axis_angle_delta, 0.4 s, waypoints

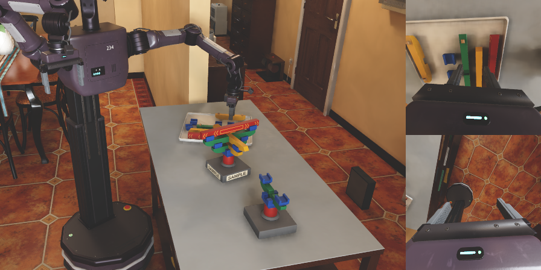R 410 -305 497, 0 0 -100, 0 -100 0, 110. L 387 574 118, 0 -1 -100, 56 -83 0, 49. Base. Camera 1642 -834 977, -64 61 -46, 68 73 2

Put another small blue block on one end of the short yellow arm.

right position: 0.0 0.0 0.0; rotation: 0.87 0.45 -0.20 0.1
left position: -5.7 6.2 -5.5; rotation: 0.07 -0.03 1.00 6.6
base: 0.0 0.0 0.0
